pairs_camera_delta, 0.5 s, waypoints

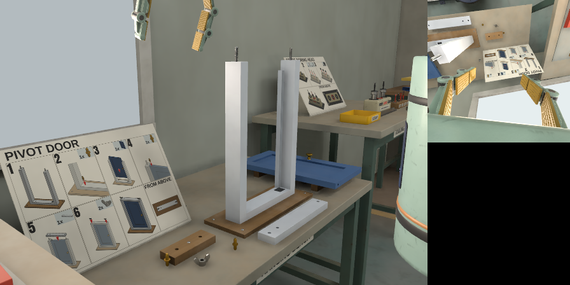R -98 -238 851, -25 91 32, -82 -2 -58, 136. Base. Camera 455, -1 -97 -23

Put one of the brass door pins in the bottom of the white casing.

position x=+14 y=+44 z=+2 rotation rx=-3.7 ry=+20.0 rz=+8.5 grip=-83 | base forward=+0 left=+0 turn_left=+0.0
